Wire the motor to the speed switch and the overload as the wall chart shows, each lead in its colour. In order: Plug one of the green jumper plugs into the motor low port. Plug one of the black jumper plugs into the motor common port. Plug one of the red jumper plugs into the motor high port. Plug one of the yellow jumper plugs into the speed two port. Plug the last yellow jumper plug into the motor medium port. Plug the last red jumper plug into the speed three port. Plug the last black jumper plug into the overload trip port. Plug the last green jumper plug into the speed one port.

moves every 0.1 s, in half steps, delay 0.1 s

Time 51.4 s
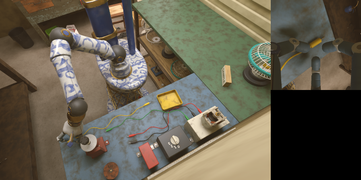C559 R405687291456585470416473547026t500479633i518511633m482511633e410606384

R494530495
R496518498
R497512501
hold
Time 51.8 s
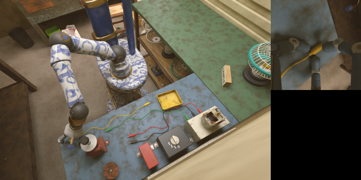C559 R404692290455584470417473548026t500479633i518511633m482511633e409609381

hold
R500504500
Rt500503500i497498499m502498500
R500504500t500505500i495497499m504497500
R500504500500500500500t500505500
Rt500504500i496497500m504497500
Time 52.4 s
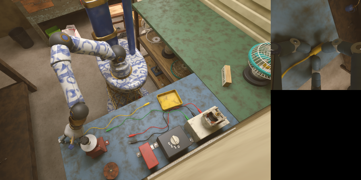C559 R404693290455584470417473548021t500482632i516509633m484510632e409609381

Rt500504500i496498500m504497500
Ri496498500m504497500
Rt500504500i498499500m504497500
Rt500504500i501500500m499500500
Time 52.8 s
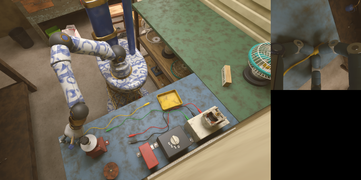C559 R404693290455584470417473548011t500487632i512507633m488507633e409609380

Rt500501499i498499498m502498498
Rt500502497i495497497m505496496
hold
R496496498
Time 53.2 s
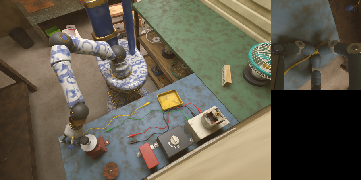C559 R404693290455584470417473548009t500489632i511506631m489507632e409609380

R495490496t500503498i498499500
R494480495
R494470495m503498498
R493464497i498499499m504498498
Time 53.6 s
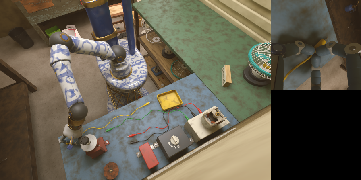C559 R403691290455584470417473548005t500489631i508505630m491505631e409608381

R495464497i497499499
R498474499t500503499
hold
Ri500500501m502497498
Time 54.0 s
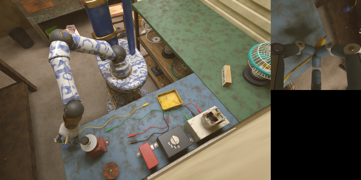C559 R402684289455584470417473548002t500490631i506504630m492506632e410606383

Ri499499500m503497498
Rm504496497
Rt500503498i498499499
R503496503501496498500
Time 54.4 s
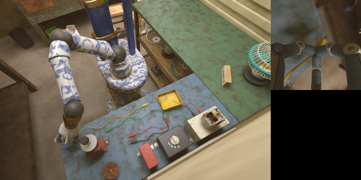C559 R402684289455584470417473548002t500490632i506504630m492506632e410606383

R508490510502490496500
R520484527505482494500
R538480546510474489500
R553482562512468488500t500504498i498499499
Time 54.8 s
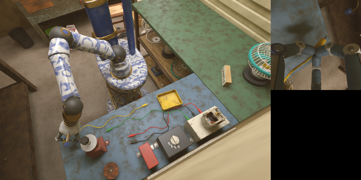C559 R406682293461586468412475540002t500490632i506503630m492506632e409604390

R566486568512466488500m505496496e490486564
R575490566512468488500t500505498i497498498m506495496e490492555
R582492565511468490500t500505497i496498498m506495495e492494547
R588494558510466493500m507495495e497496536
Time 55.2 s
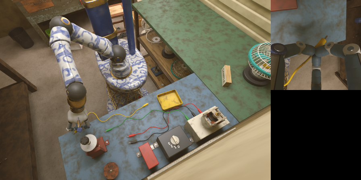C559 R418679305474591468404479519002t500490632i506503630m492506632e408601399

R592496554509466495500t500505497e497498525
R598498545506466496500e499500513
R602500541503468497500e501498503
R604500533501468498500e508496493
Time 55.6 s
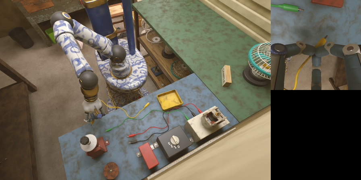C559 R440679317485593467402482491001t500490632i506503630m492506633e408600405

R607500525498468499500e512492484
R608502519496468500500e518490475
R609502513493468501500e525486470
R609502507488470501500e533484467
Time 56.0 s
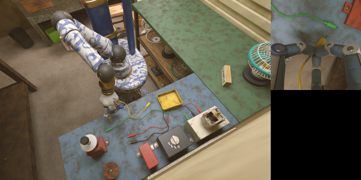C559 R462679322493592462407480470001t500490632i506503630m492506633e413597401

R608502500487470500500e542480467
R609504493486470498500e551478466
R607504488484470497500e557476467
R607506483479470497500e566476471
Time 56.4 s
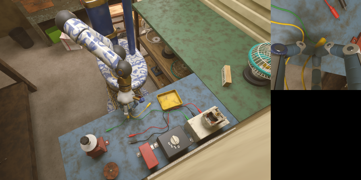C559 R481679322499589454414476455001t500491632i506503630m492506633e421594396

R605506478478472496500e574474477
R601506472478472494500e582476481
R599508467477472494500e582480481
R588508462477472492500e566492471
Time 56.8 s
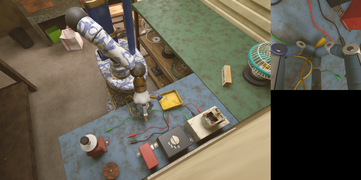C559 R503681317511581443424470443001t500490632i506503630m492506633e437588390

R576508460477474492500e534510454
R554508464482478492500e507520446
R534508474487484494500e495522454
R517506483e492516470
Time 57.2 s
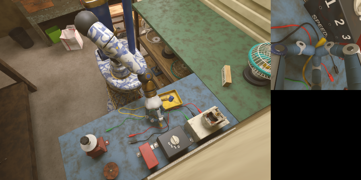C559 R519682309526571435433465435001t500491632i506503630m492506633e446589382

R506502492496496498500m506495495e493508486
Rt500504498i498499499m505496496
hold
hold
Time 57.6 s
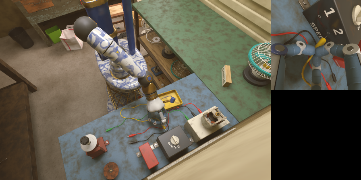C559 R522683307530569434436463433001t500491632i506503630m492506633e445591378

R501500498m505495496
R502502496
R503502493
R504502491
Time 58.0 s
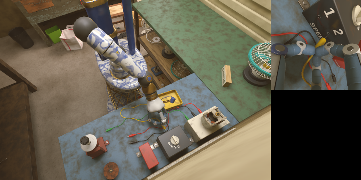C559 R522683307530569434436463433001t500491633i506503630m492506633e445592377

R505500489
R508498488
R509498485
R511498481
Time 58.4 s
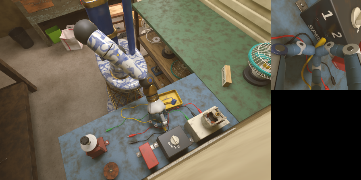C559 R523683305530569434436463433001t500491633i506503630m492506633e445593375

R511500476t500505497i497498498m506495495
R511498476i496498498m507495495
R508500477t500507496i496498498m509495494
hold
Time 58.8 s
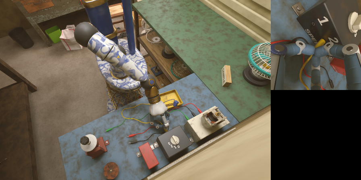C559 R525683302530569434436463433002t500490633i505503630m491505633e446594372

R502502490t500506497i498499499m508496495
R499502497t500505498i499500500m507497497e504496506
R497502503
R497502507t500506497i498499498m508496495
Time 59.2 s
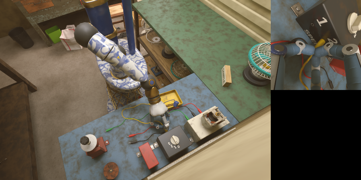C559 R525683302530569434436463433002t500490632i505503630m491505633e446594373

R497502507i496498498
Rt500504497i497498498m506495495
Rt500504497
Rt500505497i496497498m507494495
